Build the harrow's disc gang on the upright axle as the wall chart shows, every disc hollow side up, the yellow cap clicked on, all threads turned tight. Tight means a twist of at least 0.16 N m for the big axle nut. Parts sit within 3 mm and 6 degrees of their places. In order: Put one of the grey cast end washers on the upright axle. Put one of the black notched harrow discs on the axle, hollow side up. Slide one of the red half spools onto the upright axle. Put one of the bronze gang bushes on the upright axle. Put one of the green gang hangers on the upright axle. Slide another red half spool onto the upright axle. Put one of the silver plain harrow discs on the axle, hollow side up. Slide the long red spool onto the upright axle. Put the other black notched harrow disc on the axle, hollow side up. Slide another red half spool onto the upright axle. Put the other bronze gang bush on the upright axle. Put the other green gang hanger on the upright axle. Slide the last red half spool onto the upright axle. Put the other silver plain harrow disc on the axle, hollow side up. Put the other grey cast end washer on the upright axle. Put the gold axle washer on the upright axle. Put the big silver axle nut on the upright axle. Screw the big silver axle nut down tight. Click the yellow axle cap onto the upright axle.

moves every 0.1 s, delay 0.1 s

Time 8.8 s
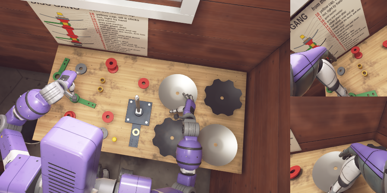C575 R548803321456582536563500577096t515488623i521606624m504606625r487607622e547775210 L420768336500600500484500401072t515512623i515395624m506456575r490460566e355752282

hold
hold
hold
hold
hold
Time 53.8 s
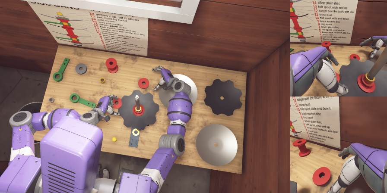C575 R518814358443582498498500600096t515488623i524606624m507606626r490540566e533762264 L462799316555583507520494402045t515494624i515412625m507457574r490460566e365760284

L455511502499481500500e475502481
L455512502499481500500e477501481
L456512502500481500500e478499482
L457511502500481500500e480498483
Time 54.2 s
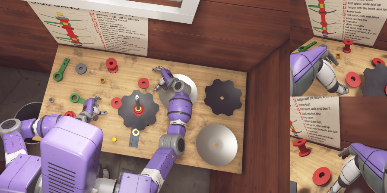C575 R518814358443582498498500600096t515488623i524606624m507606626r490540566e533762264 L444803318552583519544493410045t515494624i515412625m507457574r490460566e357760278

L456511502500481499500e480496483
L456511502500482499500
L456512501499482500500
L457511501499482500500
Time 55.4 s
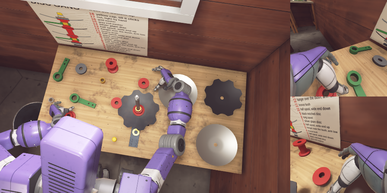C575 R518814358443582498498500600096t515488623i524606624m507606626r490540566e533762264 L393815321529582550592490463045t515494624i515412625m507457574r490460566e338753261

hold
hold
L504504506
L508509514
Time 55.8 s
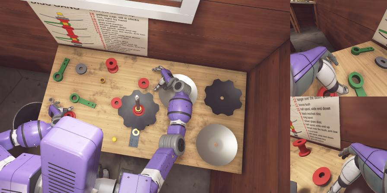C575 R518814358443582498498500600096t515488623i524606624m507606626r490540566e533762264 L392816321527582550593491465045t515494624i515412625m507457574r490460566e338753260

L512513521500500499500
L514516524
L512518521
L509519516t500496500i500502500
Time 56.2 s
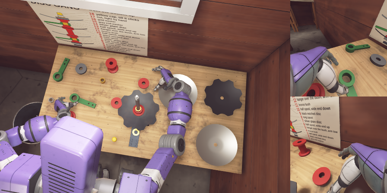C575 R518814358443582498498500600096t515488623i524606624m507606626r490540566e533762264 L398823331528582550593490464045t515494624i515412625m507457574r490460566e346760265

L506518510t500494500i500504500
L503514506i500504500e508511498
L501508502t500496500i500505500e504508496
Lt500496500i500505500
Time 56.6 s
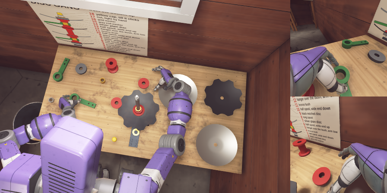C575 R518814358443582498498500600096t515488623i524606624m507606626r490540566e533762264 L400829334528582550593490464038t515489624i515416625m507457574r490460566e349764266

L500500500i500505500
Lt500497500i500505500
Lt500502500i500505500
Lt500493499i501507499
Lt501478496i502521496m500500497r500499498
Lt503463491i504533491r500500497
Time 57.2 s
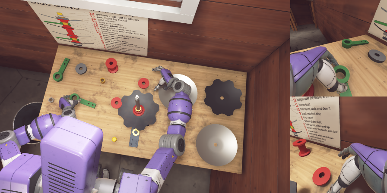C575 R518814358443582498498500600096t515488623i524606624m507606626r490540566e533762264 L400829334528582550593490464034t515488624i515421626m507457574r490460566e350765265

Lt503462490i504536489m500500497
Lt503460488i505538487m500500497r500500497
Lm500500497r500500497
Lt504460488m500500497
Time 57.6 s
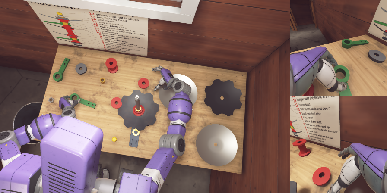C575 R518814358443582498498500600096t515488623i524606624m507606626r490540566e533762264 L400829334528582550593490464030t515485624i513423625m507457570r490460563e350765265

Lt504461488m500500497r500500497
hold
L500499500m500500497r500499497
L500491500
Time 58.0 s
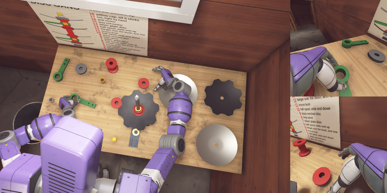C575 R518814358443582498498500600096t515488623i524606624m507606626r490540566e533762264 L400829334528582550593490464030t514485624i514423625m507457566r490459558e350765265

L500481500
L504467500500501500500i506538487m500499498r500499499
L507456499500503500500
L514449498500506499500e493484508
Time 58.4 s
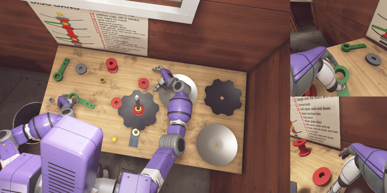C575 R518814358443582498498500600096t515488623i524606624m507606626r490540566e533762264 L401820334528582549593490463030t511485624i514423625m507456564r490458557e348763266

L521451496500508499500t509461488m500499499r500499499e497486511
L527451495500510499500e502489514
L530453494500511499500e507492515
L531454494500511500500e510493517
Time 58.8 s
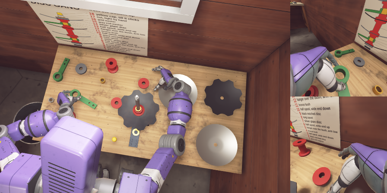C575 R518814358443582498498500600096t515488623i524606624m507606626r490540566e533762264 L411798332534582546587490452031t512485624i514423625m507455563r490457556e347757270

L531455494500511500500e512492520
L530455494500511499500e514492521
L530454494499512499500e517492523
L531454494499512499500t509461488e520490524
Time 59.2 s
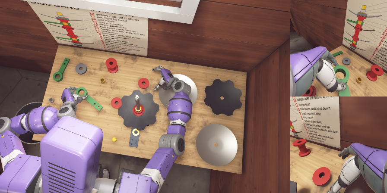C575 R518814358443582498498500600096t515488623i524606624m507606626r490540566e533762264 L424779329541582539578491438031t512485624i514423625m507455563r490457556e352754278

L531455494500511499500e523488525
L531454494500511499500e523480527
L530455494499512500500e520466529
L530454494500512500500e518455528
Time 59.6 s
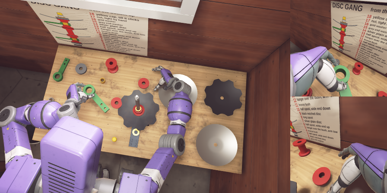C575 R518814358443582498498500600096t515488623i524606624m507606626r490540566e533762264 L438759326548582531566490425031t515485624i514423625m507455563r490457556e362748290

L530455494500511499500e517450524
L531456494499511499500e516447519
L532458494499511499500e517447514
L535466493499510499500e520451510
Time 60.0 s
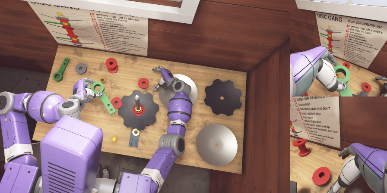C575 R518814358443582498498500600096t515488623i524606624m507606626r490540566e533762264 L454738323553582522550491414031t515485624i514423625m507455563r490457556e372721302

L538475492499509499500e522456507
L540484492500507499500e527466506
L540493492500506499500e532480505
L538500492499505499500e534494505
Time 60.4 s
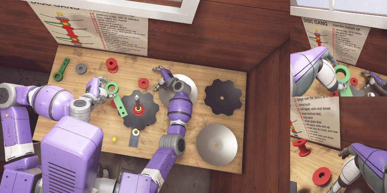C575 R518815358443582498498501600096t515488623i524606624m507606626r490540566e533762264 L472732319555582516540491409031t515485624i514423625m507455563r490457556e385707305

L537502492500504499500e534498504
L537505492500504500500e535500503
L535502492500504499500e531499501
L527503494499503499500
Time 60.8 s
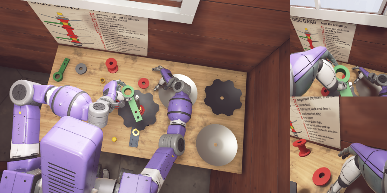C575 R518814358443582498498500600096t515488623i524606624m507606626r490540566e533762264 L486734316555582513535491407031t515485624i514423625m507455563r490457556e396706306

L518500496499502499500
L509500498
L503499499
hold
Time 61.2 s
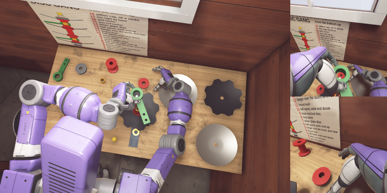C575 R518814358443582498498500600096t515488623i524606624m507606626r490540566e533762264 L493735315556582511533490406031t515485624i514423625m507455563r490457556e404707306

hold
Lt505460488
L499499499499500499500
L499503499497500499500
L498507499495500499500
L499512500
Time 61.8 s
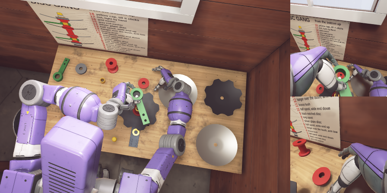C575 R518814358443582498498500600096t515488623i524606624m507606626r490540566e533762264 L493735314556582510533489406031t514485624i514423625m507455563r490457556e404708307

L499515500
L499516500
L499517500
L500523499e499510500
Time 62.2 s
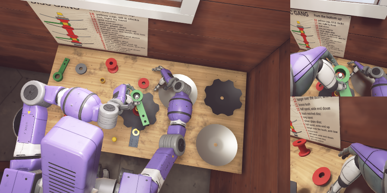C575 R518814358443582498498500600096t515488623i524606624m507606626r490540566e533762264 L493742314557582508533486407031t514485624i514423625m507455563r490457556e403712307

L500530499e499514500
L499538500e497521500
L499544500e497526499
L499548500e498527498
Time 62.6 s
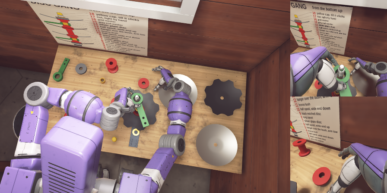C575 R518815358443582498498500600096t515488623i524606624m507606626r490540566e533762264 L493755314557582508533486407031t514485624i514423625m507455563r490457556e403719307

L500548499e498527497
L500548499e499528496
L500547499e499526495
L499547499e499525494
